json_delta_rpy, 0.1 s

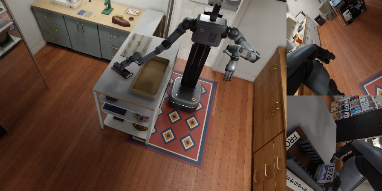R 495 -755 71, -22 -54 -81, 86 -50 10, 30, tips 16 13 123, 26 75 125, 6 44 70, -13 40 62. L 570 207 380, 0 0 -100, -100 0 0, 96, tips 17 13 122, 29 -106 123, 6 -107 125, -18 -107 121. Base. Camera 1910 -187 1583, -59 -13 -79, -29 96 6

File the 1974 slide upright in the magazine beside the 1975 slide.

{"right": {"position": {"x": 0.2, "y": -0.1, "z": -2.1}, "grip": 0.15}}
